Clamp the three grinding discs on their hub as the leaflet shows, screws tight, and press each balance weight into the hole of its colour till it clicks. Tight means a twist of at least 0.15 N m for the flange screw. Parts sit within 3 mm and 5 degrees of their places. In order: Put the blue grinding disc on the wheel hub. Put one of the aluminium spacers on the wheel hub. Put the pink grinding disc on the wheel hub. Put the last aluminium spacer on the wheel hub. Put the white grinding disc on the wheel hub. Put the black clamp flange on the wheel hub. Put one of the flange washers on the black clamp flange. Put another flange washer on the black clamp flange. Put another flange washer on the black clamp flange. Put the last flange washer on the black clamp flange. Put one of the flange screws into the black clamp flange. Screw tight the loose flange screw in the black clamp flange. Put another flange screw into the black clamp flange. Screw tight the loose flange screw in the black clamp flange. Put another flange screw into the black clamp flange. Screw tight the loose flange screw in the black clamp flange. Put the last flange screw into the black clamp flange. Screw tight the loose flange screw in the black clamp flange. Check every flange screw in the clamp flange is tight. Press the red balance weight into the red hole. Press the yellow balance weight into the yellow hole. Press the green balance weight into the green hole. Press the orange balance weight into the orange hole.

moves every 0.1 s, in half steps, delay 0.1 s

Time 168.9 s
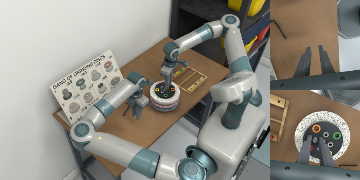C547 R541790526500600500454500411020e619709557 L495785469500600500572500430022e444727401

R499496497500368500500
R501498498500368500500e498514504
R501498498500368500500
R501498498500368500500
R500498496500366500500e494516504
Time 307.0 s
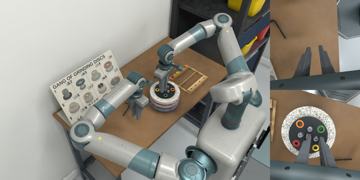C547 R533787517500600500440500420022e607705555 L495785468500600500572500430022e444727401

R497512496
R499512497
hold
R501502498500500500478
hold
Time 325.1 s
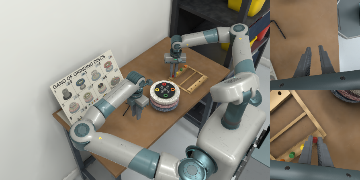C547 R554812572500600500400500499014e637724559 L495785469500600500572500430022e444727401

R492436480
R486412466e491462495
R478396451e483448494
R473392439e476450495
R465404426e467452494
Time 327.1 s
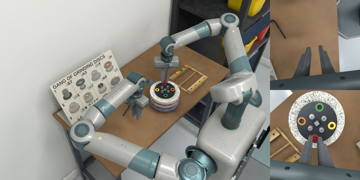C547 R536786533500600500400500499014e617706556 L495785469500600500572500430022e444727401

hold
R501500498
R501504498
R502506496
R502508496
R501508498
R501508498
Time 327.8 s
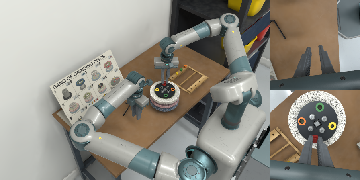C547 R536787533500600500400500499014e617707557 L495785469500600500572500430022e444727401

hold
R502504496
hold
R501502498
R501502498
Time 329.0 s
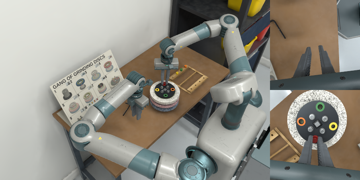C547 R536789533500600500400500499014e617708557 L495785468500600500572500430022e444727401

R502516496
R501520498
R501522498
hold
hold
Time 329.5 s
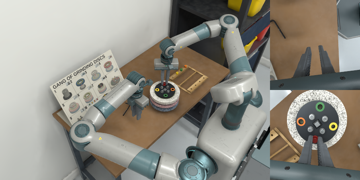C547 R536790533500600501400500499014e617708557 L495785468500600500572500430022e444727401

R502520496498500499500
R502512496
R502504496
R502498496
R502494496
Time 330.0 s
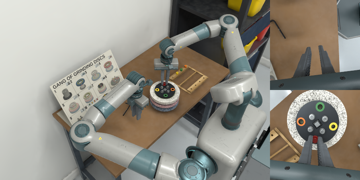C547 R536790533500600500400500499014e616708557 L494785469500600500572500430022e444727401

hold
hold
hold
R502496496
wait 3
R502498496500500500512
hold
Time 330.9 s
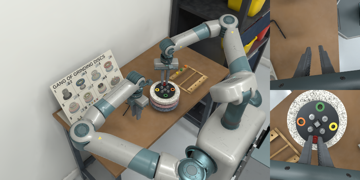C547 R536790533500600500400500499014e617708557 L494785469500600500572500430022e444727401

hold
hold
R499498497
R499490497
R501480498
R501476498
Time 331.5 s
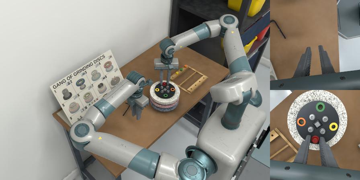C547 R536789533500600500400500499026e617708557 L495785469500600500572500430022e444727401

R501478498
R501484498
hold
hold
hold
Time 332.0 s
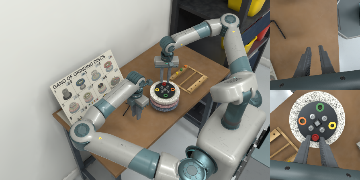C547 R536786533500600500400500499026e617707557 L495785469500600500572500430022e444727401

R509482513500494500503
R520466532500486500500
R535444558500474500500
R549434576500466500500
R557436592500462500500
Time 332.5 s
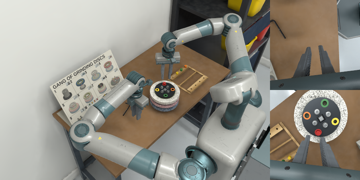C547 R539781538500600500400500491029e622707557 L494785469500600500572500430022e444727401

R562452599501464498500e563508496
R561488600501466498500e555520498
R559524597503466499500e549532500
R551562584503462499500e538542504
R544588572503460499500
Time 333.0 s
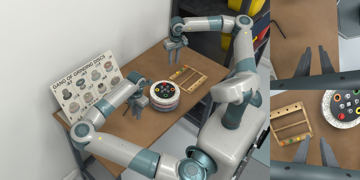C547 R551774560500600499406500465029e636710556 L495785469500600500572500430022e444727401

R539604560501460498500
R536612554501462498500
R531612549502464501500
R528604543502466501500
R523582534502474501500
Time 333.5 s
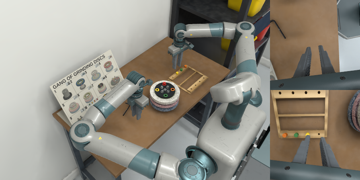C547 R559797574501600499421500439029e642721558 L495785469500600500572500430022e444727401

R516558522502480501500
R510532512
hold
hold
hold
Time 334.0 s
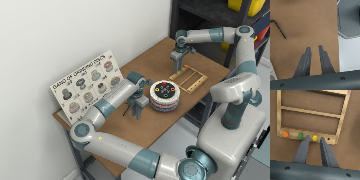C547 R563809579500600500430500429029e644727558 L495785469500600500572500430022e444727401

R499508497
R498518499e487498503
R498522499e487500503
R498518499
hold
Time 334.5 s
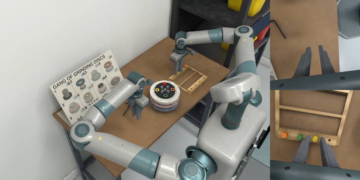C547 R562812580500600500430500429029e643727558 L495785469500600500572500430022e444727401

R502504496
hold
R502498496500500500471
hold
hold
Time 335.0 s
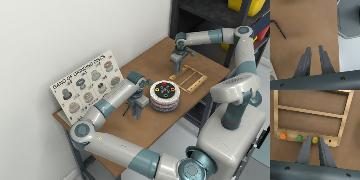C547 R562814580500600500430500429014e643727558 L495785469500600500572500430022e444727401

hold
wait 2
R499486497
R499476497
R499466497
R498460495
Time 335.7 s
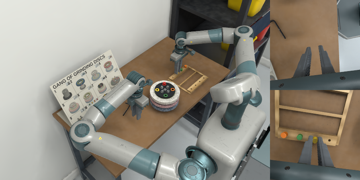C547 R562812580500600500430500429014e643727558 L495785469500600500572500430022e444727401

R487440478500496500500
R474418458500494500500
R462406438500490500500
R454404427500488500500
R449412418500488500500e454454502
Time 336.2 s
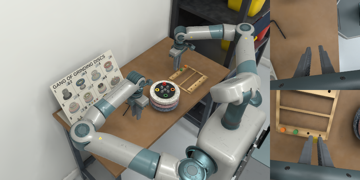C547 R557795571500600500434500425014e641721558 L495785469500600500572500430022e444727401

R445420414500488500500e448450501
R440434407498488499500
R436448400498486499500
R432464396498486499500
R431478393500486500500
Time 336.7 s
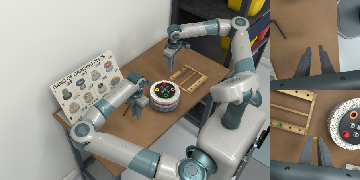C547 R545782553500600500440500420014e632713558 L495785469500600500572500430022e444727401

R431488393500488500500e414472497
R432494391500488500500e407472493
R434496395497488501500e407474489
R439498404499488502500
R453500425
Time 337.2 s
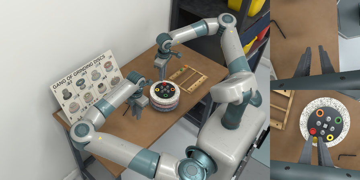C547 R531780530501600501448501415014e613706556 L495785469500600500572500430022e444727401

R468504448500494500500
R482512469
R491520482
R497524492
R499524497499500502500
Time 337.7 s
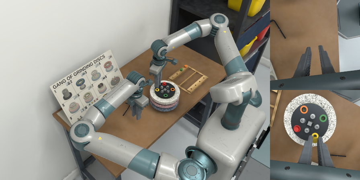C547 R525783521501600500451501413014e602705554 L495785469500600500572500430022e444727401

R501516498
hold
hold
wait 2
R501502498
R501506498
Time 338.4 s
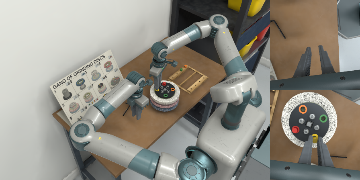C547 R525786521500600500451500413014e602707555 L495785468500600500572500430022e444727401

R501508498
R501508498
R501508498
R501508498
R501508498
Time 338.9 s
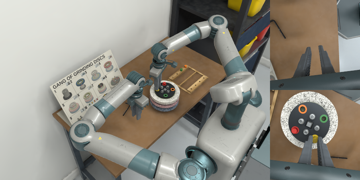C547 R525787521500600500451500413014e602708555 L495785469500600500572500430022e444727401

hold
R501502498
R501502498
R501504498
hold
